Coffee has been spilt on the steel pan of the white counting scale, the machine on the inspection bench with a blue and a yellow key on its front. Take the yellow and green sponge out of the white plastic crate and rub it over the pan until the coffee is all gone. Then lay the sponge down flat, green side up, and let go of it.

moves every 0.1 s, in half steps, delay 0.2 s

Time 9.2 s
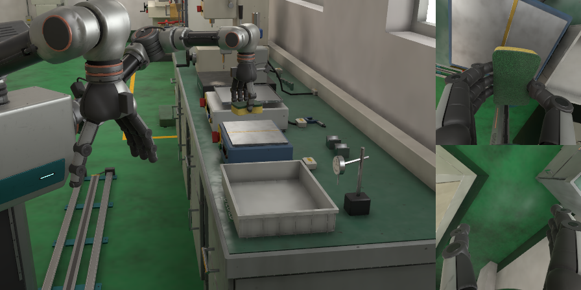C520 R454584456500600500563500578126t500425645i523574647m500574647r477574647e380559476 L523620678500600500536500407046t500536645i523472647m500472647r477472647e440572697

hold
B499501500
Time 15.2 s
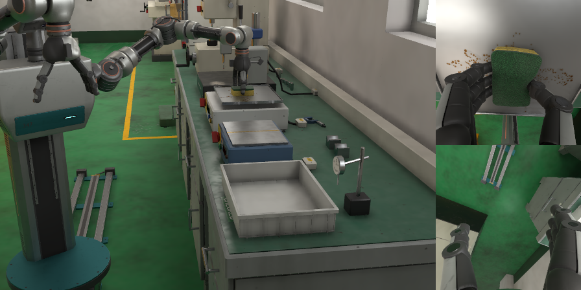C520 R400584579500600500580500560126t500425645i523574647m500574647r477574647e333559617 L526637801501600500511500401047t500536646i523472647m500472647r477472647e442577823

L523502458
L537502454
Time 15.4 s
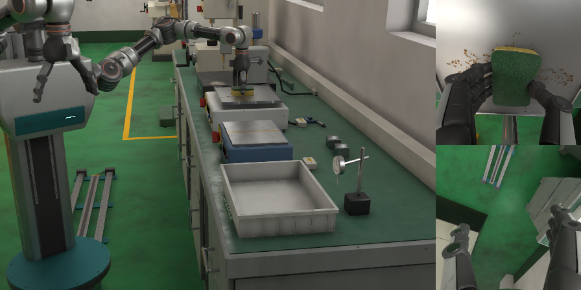C520 R400584579500600500580500560126t500425645i523574647m500574647r477574647e333559617 L526637801501600500511500401047t500536646i523472647m500472647r477472647e442577823

L544502466
L537502506
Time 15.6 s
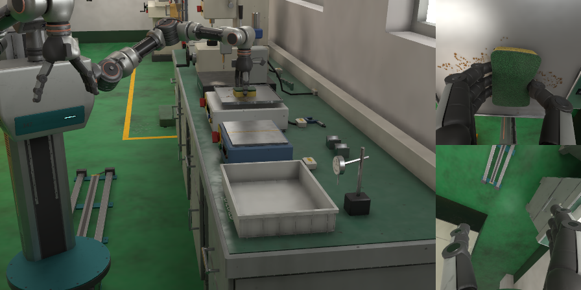C520 R400584579500600500580500560126t500425645i523574647m500574647r477574647e333559617 L529637796501600500511500401046t500536646i523472647m500472647r477472647e445578821

L524502546
L502502577
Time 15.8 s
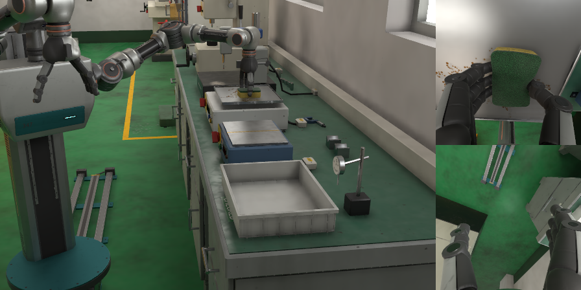C520 R400584579500600500580500560126t500425645i523574647m500574647r477574647e333559617 L533637793500600500511500401046t500536646i523472647m500472647r477472647e450581818

L482500596
L468500600
